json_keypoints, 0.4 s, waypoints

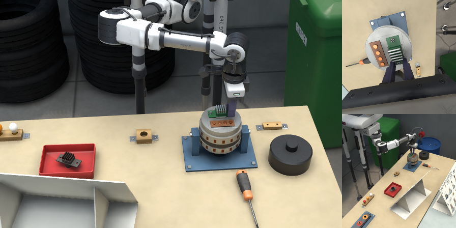R 659 107 161, 0 0 -100, -100 0 0, 20. Base. Camera 1876 -158 1261, -74 5 -67, 8 100 0
{"arm": {"points": [658.3, 107.0, 281.0, 678.5, 107.2, 161.1, 638.6, 107.2, 161.0]}, "base": [0.0, 0.0, 0.000]}

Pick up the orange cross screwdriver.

{"arm": {"points": [678.6, 108.9, 328.0, 712.3, 115.3, 208.1, 645.5, 103.5, 207.9]}, "base": [-0.1, 0.1, 0.000]}
